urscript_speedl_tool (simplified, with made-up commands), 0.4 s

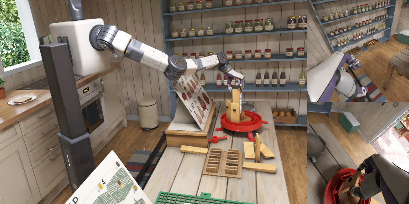R 433 509 1490, 0 100 1, 100 0 7, 27, tips 15 17 125, 15 74 125, 6 44 67, -10 41 60, -21 40 54. L -280 323 1979, 47 86 -18, -55 12 -83, 53, tips 15 -13 124, 24 -81 126, 7 -81 125, -10 -40 66, -21 -39 60. Base. Camera 744, -4 34 94, 99 11 0

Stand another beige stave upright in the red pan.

right: speedl(in_tool([-0.004, 0.002, 0.001, 0.00, 0.19, -0.02]), a=5)
right: rq_move(223)
right: set_thumb([0.000, 0.000, 0.000])
right: set_index([0.000, 0.000, 0.000])
right: set_middle([0.000, 0.000, 0.000])
right: set_ring([0.000, 0.000, 0.000])
right: set_little([0.000, 0.000, 0.000])
left: speedl(in_tool([0.000, 0.000, 0.000, 0.00, 0.00, 0.00]), a=5)
left: rq_move(114)
left: set_thumb([0.000, 0.000, 0.000])
left: set_index([0.000, 0.000, 0.000])
left: set_middle([0.000, 0.000, 0.000])
left: set_ring([0.000, 0.000, 0.000])
left: set_little([0.000, 0.000, 0.000])
set_base([0.000, 0.000, 0.000])
